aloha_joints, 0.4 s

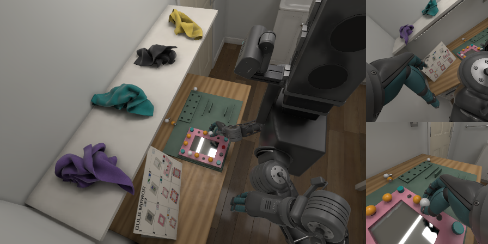R joints -19 12 -45 122 -51 -89 124, 347 -97 81, 51 20 -83, 32 -95 -3, 22, tips 14 26 124, 24 63 126, 6 63 126, -11 43 55. L joints 112 134 -24 138 142 -114 22, 72 374 574, 0 0 -100, -100 0 0, 96, tips 15 12 123, 21 -106 124, 4 -106 125, -13 -107 122. Torso joints 661. Base. Camera 159 537 1250, 28 -47 -84, -93 -36 -11
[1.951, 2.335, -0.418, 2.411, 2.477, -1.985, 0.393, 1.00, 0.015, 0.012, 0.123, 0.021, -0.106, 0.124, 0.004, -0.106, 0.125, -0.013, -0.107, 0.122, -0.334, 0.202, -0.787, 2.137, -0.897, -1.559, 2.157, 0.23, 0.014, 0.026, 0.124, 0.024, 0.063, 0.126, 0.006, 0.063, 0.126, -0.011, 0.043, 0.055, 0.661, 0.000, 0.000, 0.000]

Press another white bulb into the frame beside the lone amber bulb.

[1.950, 2.334, -0.417, 2.410, 2.478, -1.984, 0.393, 1.00, 0.015, 0.012, 0.123, 0.021, -0.106, 0.124, 0.004, -0.106, 0.125, -0.013, -0.107, 0.122, -0.316, 0.214, -0.783, 2.130, -0.853, -1.563, 2.178, 0.07, 0.015, 0.036, 0.122, 0.023, 0.057, 0.124, 0.006, 0.058, 0.123, -0.010, 0.043, 0.056, 0.661, 0.000, 0.000, 0.000]
